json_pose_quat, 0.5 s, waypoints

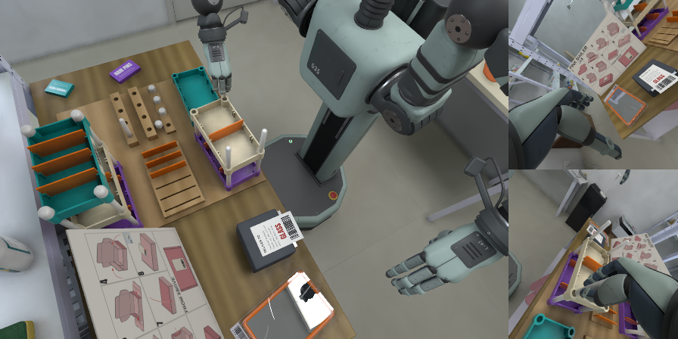R 374 -112 995, -5 1 -100, 35 94 -1, 4, tips 14 31 105, 18 47 106, 3 48 104, -10 41 102. L 341 446 1118, 0 0 -100, -100 0 0, 81, tips 13 10 103, 18 -89 104, 3 -89 105, -11 -90 102. Base. Camera 631 345 1576, -30 -33 -90, -84 54 8
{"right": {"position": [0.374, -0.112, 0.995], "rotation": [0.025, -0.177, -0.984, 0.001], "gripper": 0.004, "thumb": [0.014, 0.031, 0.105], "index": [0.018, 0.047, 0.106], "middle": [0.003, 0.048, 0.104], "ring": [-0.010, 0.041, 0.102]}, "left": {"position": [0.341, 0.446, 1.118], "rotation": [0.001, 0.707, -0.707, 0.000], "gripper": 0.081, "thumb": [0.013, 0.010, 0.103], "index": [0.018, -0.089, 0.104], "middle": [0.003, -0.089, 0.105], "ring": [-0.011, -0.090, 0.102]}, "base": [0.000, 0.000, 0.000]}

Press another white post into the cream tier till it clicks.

{"right": {"position": [0.375, -0.110, 0.983], "rotation": [0.027, -0.177, -0.984, 0.002], "gripper": 0.000, "thumb": [0.013, 0.041, 0.101], "index": [0.017, 0.038, 0.104], "middle": [0.003, 0.044, 0.102]}}
